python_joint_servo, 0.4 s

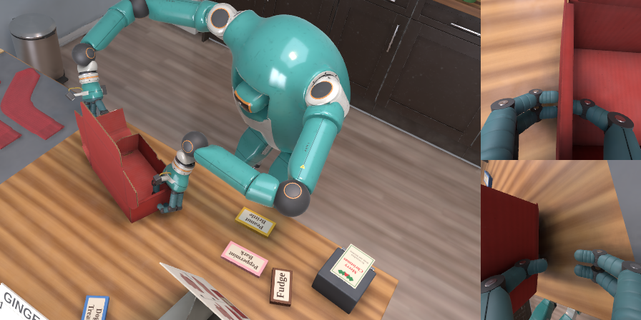R joints 69 80 -49 94 117 -57 106, 550 -252 43, 17 61 -78, 8 -79 -61, 36, tips 0 -27 130, 12 26 131, -12 26 131. L joints 86 52 -63 113 -130 83 -13, 549 100 15, 44 -5 -90, -3 -100 4, 4, tips 0 12 128, 12 -10 129, -12 -10 129. Torso joints 391. Base. Camera 1001 817 1128, -50 -48 -72, -77 63 12
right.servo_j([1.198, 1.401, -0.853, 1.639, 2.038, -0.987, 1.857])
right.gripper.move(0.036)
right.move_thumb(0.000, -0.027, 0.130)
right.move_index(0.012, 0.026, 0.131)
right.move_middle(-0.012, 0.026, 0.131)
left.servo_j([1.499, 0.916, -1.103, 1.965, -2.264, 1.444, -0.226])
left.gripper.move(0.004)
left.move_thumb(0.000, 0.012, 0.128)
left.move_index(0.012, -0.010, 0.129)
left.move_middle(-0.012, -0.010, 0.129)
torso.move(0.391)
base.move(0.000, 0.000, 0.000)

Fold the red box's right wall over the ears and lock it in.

right.servo_j([1.195, 1.390, -0.846, 1.623, 2.055, -0.994, 1.837])
right.gripper.move(0.037)
right.move_thumb(0.000, -0.028, 0.130)
right.move_middle(-0.012, 0.025, 0.130)
left.servo_j([1.488, 0.911, -1.112, 1.954, -2.270, 1.432, -0.228])
left.gripper.move(0.000)
left.move_thumb(0.000, 0.000, 0.120)
left.move_index(0.012, 0.001, 0.124)
left.move_middle(-0.012, 0.000, 0.124)
